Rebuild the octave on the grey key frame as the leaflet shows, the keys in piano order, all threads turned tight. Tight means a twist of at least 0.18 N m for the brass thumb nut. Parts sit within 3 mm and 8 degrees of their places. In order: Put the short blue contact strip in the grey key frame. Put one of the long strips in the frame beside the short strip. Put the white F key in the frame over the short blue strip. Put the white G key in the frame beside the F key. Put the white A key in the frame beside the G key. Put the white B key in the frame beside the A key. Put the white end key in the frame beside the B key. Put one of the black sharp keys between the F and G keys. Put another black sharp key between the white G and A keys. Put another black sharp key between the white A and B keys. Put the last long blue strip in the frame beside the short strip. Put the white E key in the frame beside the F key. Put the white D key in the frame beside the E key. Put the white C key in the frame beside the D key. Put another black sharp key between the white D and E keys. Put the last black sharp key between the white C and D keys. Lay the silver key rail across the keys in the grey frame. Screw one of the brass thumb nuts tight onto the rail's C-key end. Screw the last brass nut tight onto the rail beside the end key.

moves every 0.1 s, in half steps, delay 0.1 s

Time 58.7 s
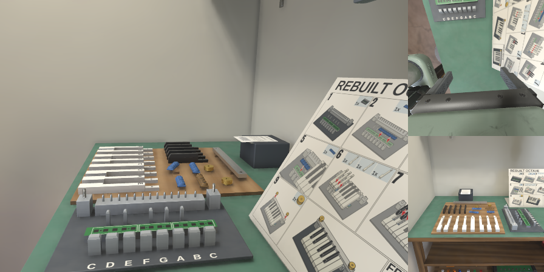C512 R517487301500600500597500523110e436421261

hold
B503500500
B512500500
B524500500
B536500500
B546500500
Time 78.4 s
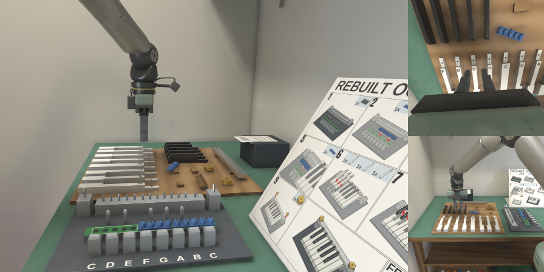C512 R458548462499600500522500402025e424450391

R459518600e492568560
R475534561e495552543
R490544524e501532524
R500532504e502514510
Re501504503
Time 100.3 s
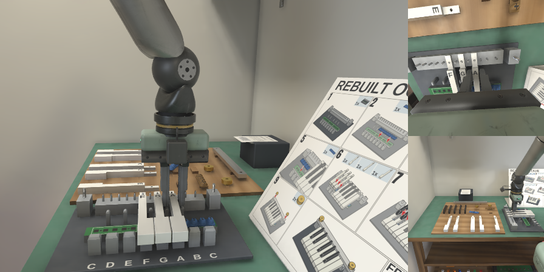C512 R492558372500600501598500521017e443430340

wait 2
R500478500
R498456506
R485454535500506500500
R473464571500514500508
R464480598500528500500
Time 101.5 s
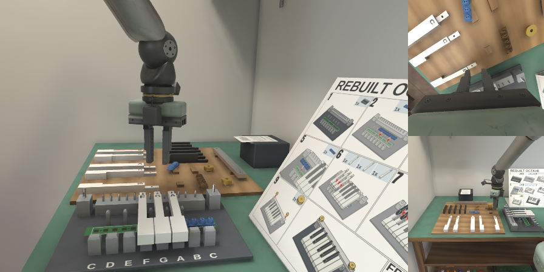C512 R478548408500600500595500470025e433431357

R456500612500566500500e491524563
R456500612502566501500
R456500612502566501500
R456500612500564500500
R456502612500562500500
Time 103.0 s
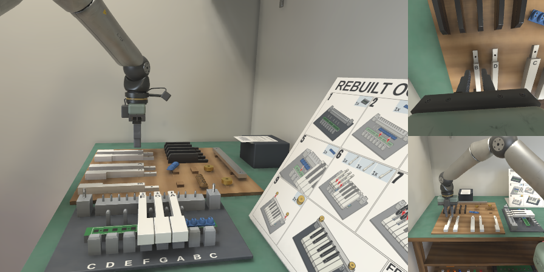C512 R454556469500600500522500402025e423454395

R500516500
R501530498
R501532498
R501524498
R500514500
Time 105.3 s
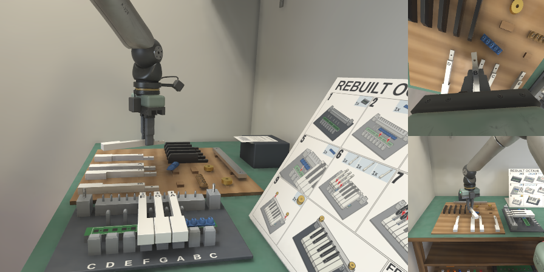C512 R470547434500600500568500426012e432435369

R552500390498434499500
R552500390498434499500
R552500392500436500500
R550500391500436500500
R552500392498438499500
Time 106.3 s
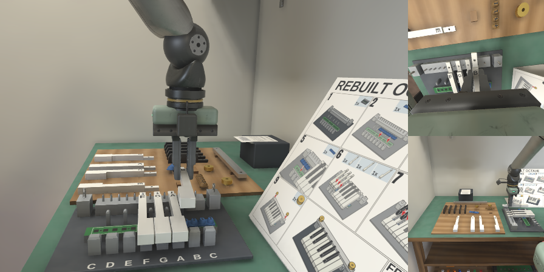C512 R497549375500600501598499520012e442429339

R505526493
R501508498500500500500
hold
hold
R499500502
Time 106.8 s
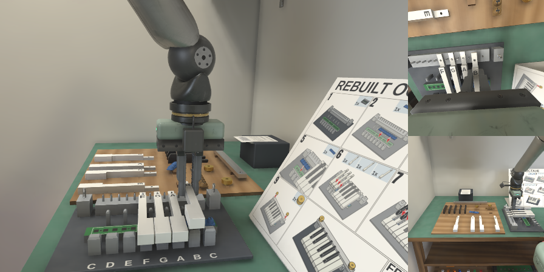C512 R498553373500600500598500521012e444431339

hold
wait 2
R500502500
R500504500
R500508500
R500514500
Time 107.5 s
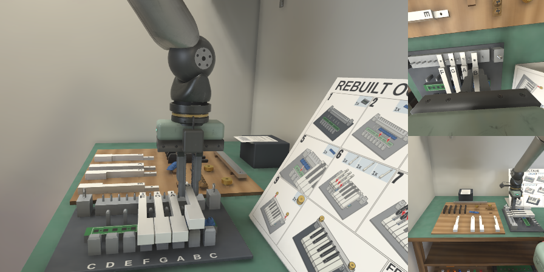C512 R498554374500600500598500520012e444431340

R500514500
R500512500
R500512500
R500512500
R500508500
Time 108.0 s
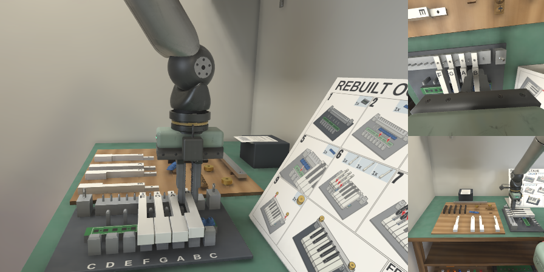C512 R498557374500600500598500521012e446432341

hold
hold
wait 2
R500502500500500500510
R500502500500500500505
hold
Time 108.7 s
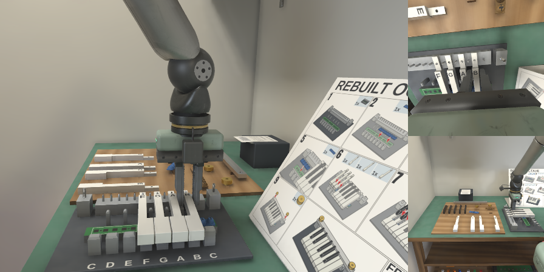C512 R498558374500600500598500521020e446433341

hold
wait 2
R500478500
R498458506
R482454527500508500500
R466462555500520500517
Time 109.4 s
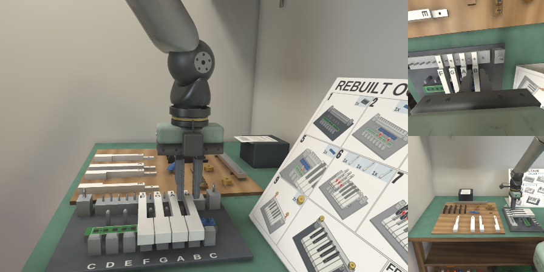C512 R498552375501600500598499520017e442430340

R450478579500544500500
R443494589499568502500
R442500593499580502500
R442500593500586500500
R442500593502586501500
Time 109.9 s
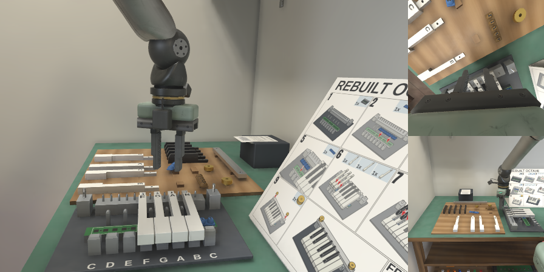C512 R485548395500600500596500472034e435429350

R445500592502586501500
R445500590500586500500e477510549
R442500593500584500500
R442504593500570500500
R444508587500550500500
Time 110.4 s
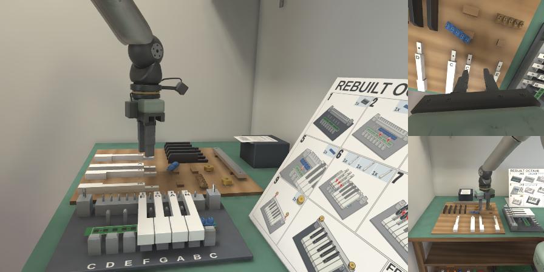C512 R469548421500600500545500411034e428432364

R463524558500528500500
R486536524
R498526506
R500508500
hold
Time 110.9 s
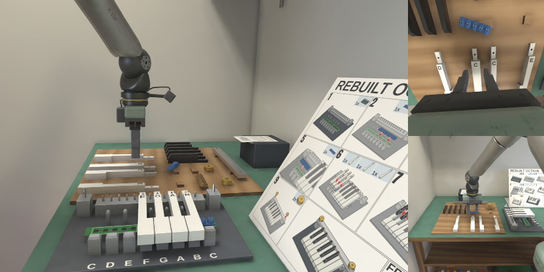C512 R460554434500600499522499402034e425437375

hold
hold
R500514500
R500528500
R500530500
R500524500
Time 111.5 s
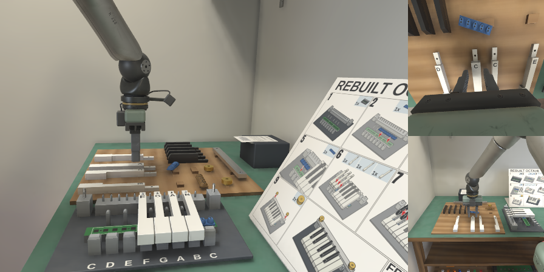C512 R461558434500600500522500403034e427438377

R500514500
hold
hold
R500500500502502501466
hold
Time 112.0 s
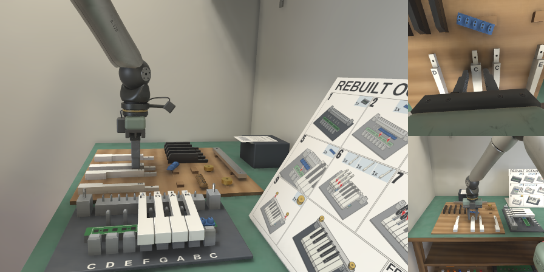C512 R461560434500600500522500402025e427439378

R500500500500500500500
hold
hold
hold
R501470498
R503440493500498500500
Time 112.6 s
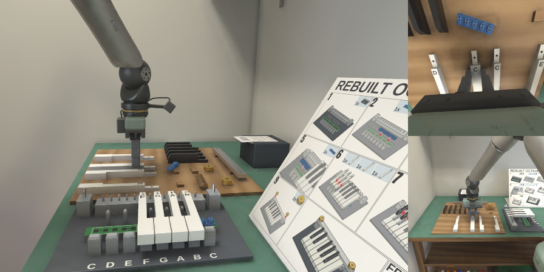C512 R461560434500600500522500402021e427439378

R520428467500490500500
R542436442500480500500
R556460422500454500500
R563488411500428500500
R566500408498418499500
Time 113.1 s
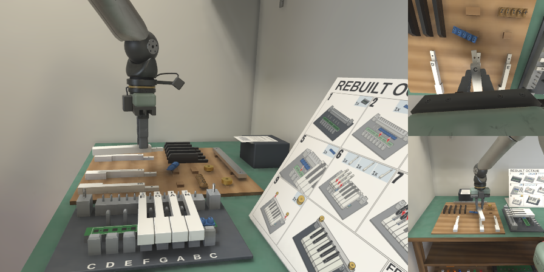C512 R469545422500600501540501409021e426431364

R567500407498414499500
R567500407500412500500e536494446
R567502407500412500500e536498446
R567500407498412499500
R564500408498416499500
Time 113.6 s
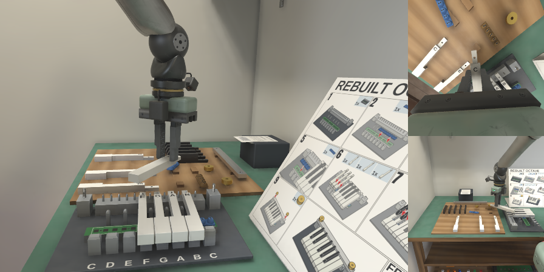C512 R487545396500600501595500468021e435429349

R563502411500434500500
R557508420500456500500
R536522450500476500500
R516534478
R504524495
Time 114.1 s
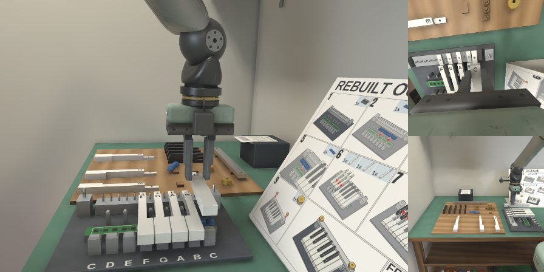C512 R503548374499600501598501521021e445431339

R501508498
hold
hold
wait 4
R499502502
R499504502
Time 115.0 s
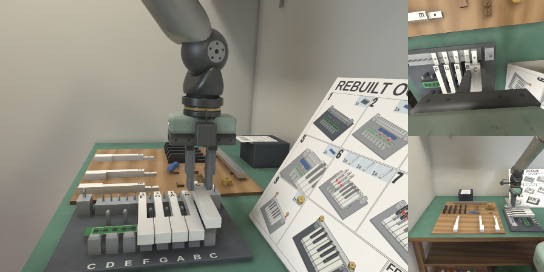C512 R503551374500600500598500521021e445431340

R500510500
R500514500
R500516500
R500514500
hold
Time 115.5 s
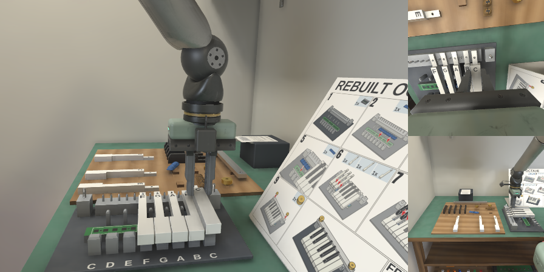C512 R503554374500600500598500521021e447433341

R500502500501500498500
hold
hold
hold
R500500500500500500510
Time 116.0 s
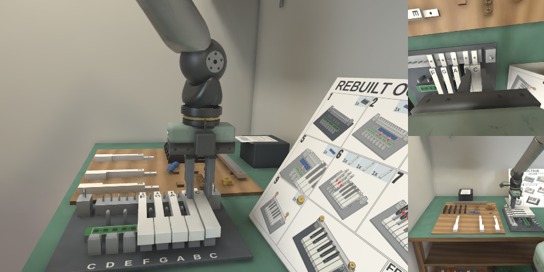C512 R503554374500600501598500521021e447433341

R500500500500500500505
hold
hold
hold
hold
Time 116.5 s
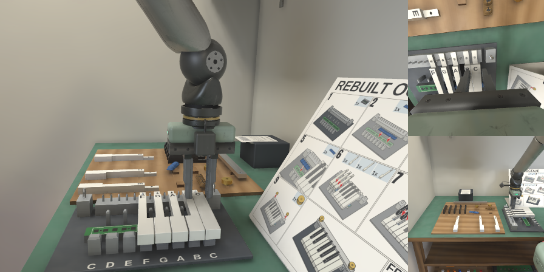C512 R503554374500600501598500521026e447433341

R499478502
R499458513500502500497
R496468550500514500500
R494490593500528500500
R491500615499550502500
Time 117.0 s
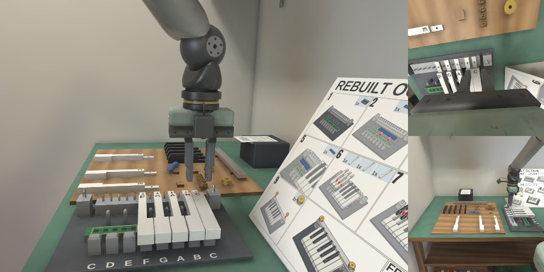C512 R503548382500600501599500513023e444431342

R491500620500572500500
R493500621500580500500e503528571
R491500620500582500500e502532572
R491500620500584500500
R491500622500582500500
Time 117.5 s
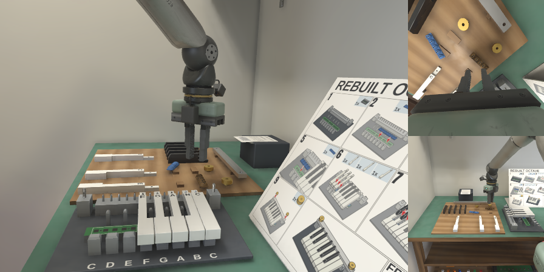C512 R500548419500600500579500439023e445441366

R491500620500582500500
R491500620501580498500
R491502620501566498500
R493506612502548501500
R495524574502526501500
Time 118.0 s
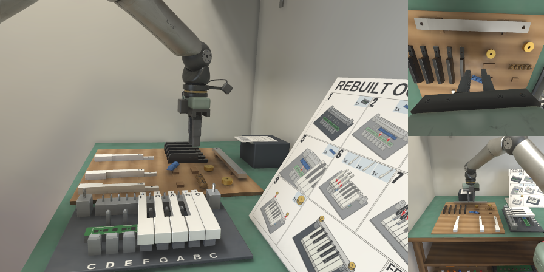C512 R498548449500600499529499404023e442453384

R499536534
R500526511
hold
hold
hold
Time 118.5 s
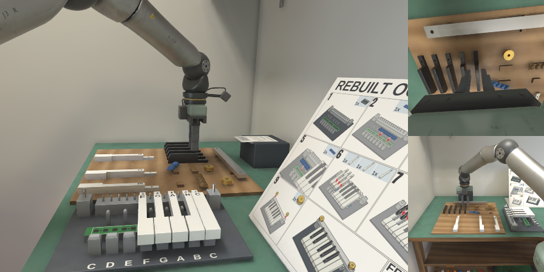C512 R497554456500600500522500402023e443462391

hold
R501516498
R501530498
R501532498500502500500
R499524497
R500514500
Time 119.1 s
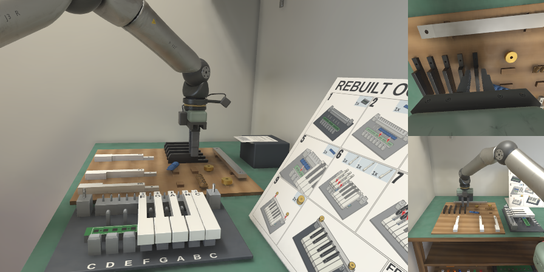C512 R497559456500600500521500402023e444464392

hold
hold
R500498500500500500477
hold
R500500500
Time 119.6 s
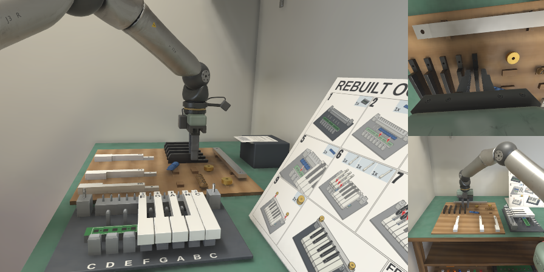C512 R497560456500600500521500402011e444464393

hold
hold
hold
R499472497
R499442493500498500500
R493428465501494498500
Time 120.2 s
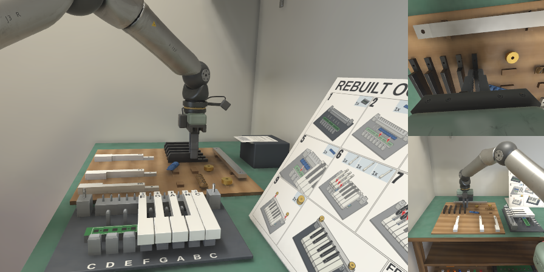C512 R497556456500600500522500402010e443461391

R488434434498486499500
R485456407498466499500
R480486392499444502500
R479498385499432502500
R480500386499426502500e496444416
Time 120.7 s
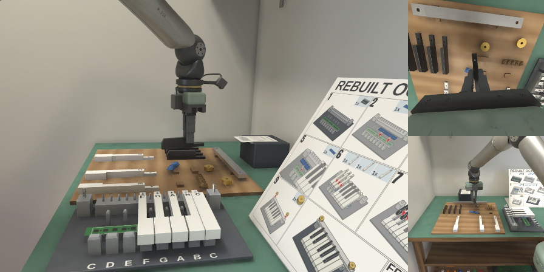C512 R494545436501600500546500411010e439444377

R480500388497424501500e495452418
R480500386498424499500
R479500385500424500500
R478500387499424502500
R480500388497426501500
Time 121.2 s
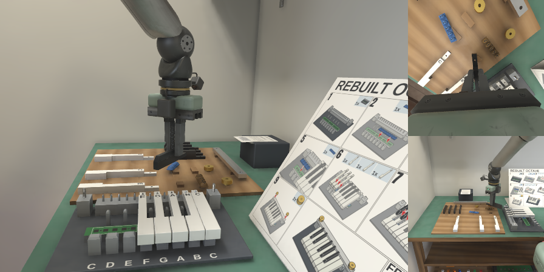C512 R488545404501600501593500464010e436431354

R480500388498432499500
R482502393500448500500
R483506406499466502500
R490522442497484501500
R496534474498496499500
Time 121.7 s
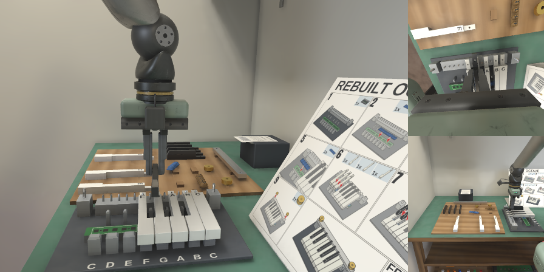C512 R482546375500600501598500519010e428424339

R500524494
hold
R500500500
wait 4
R500502500
R500504500
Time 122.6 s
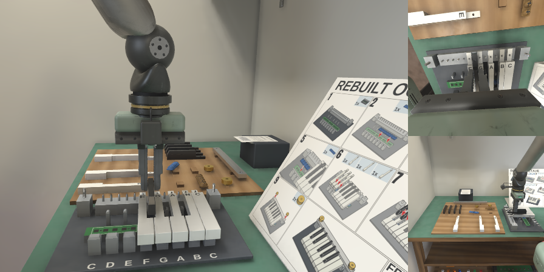C512 R482550371500600500598500520010e430425339

R500510500
R500514500
R500516500
R500514500
R500508500
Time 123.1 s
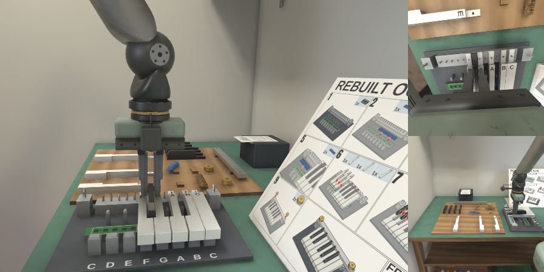C512 R482553371500600500598500520010e432425340

hold
hold
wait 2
R500500500501500498510
R500500500501500498505
hold
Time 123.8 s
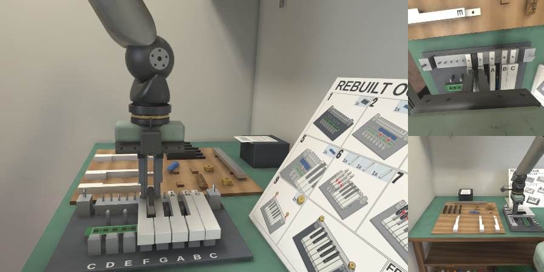C512 R482554371501600500598499520020e433426340

hold
hold
hold
R501478503
R502460512
R506468548500508500500
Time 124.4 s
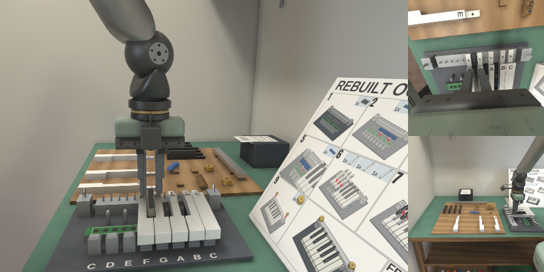C512 R482550372501600500598499520015e430424339

R513488590499522502508
R517498611499540502500
R517500615500558500500
R515500619502568501500
R517500620502570501500e524534568
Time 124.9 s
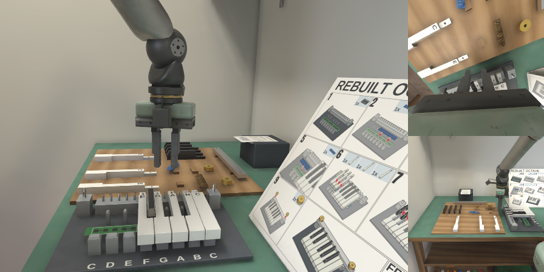C512 R486548398500600500599499484023e435429350

R518500618500572500500e520540571
R517500620501572498500
R517500620501572498500
R515500619502572501500
R516502617502570501500
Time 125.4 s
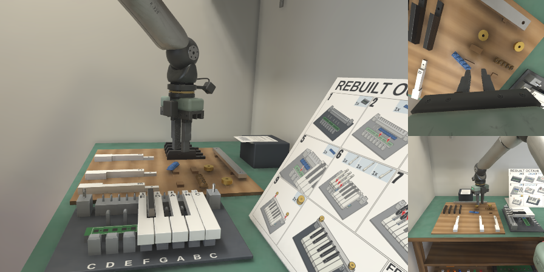C512 R491548435500600500561500420023e439444376

R516502617501566498500
R518502618501552498500
R517506611501536498500
R511524572502520501500
R506538533
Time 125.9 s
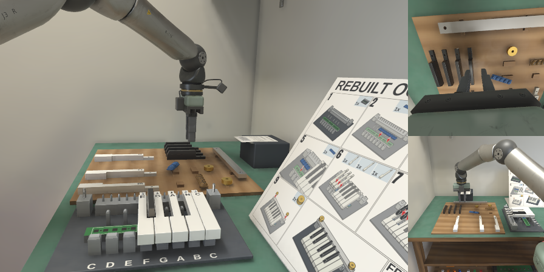C512 R495550464500600499522499402023e442466395

R504526510
R501510503
hold
hold
hold
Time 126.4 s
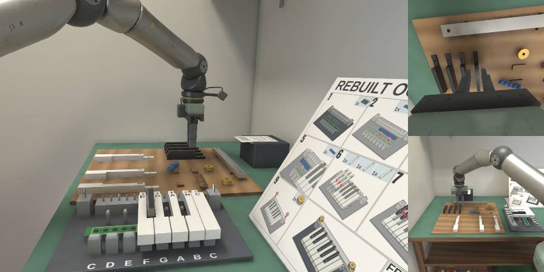C512 R495554465500600500522500402023e443468396

R499514497
R499528497499500497500
R499530497
R500522500
R500514500
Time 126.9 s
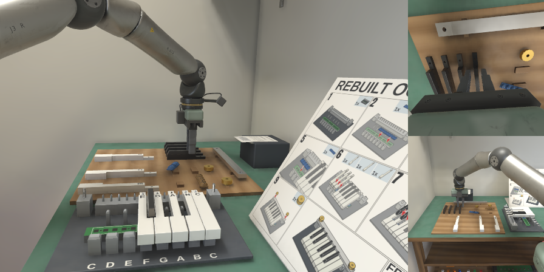C512 R495559464501600500522499402023e443470397

hold
hold
R500498500500500500476
hold
hold
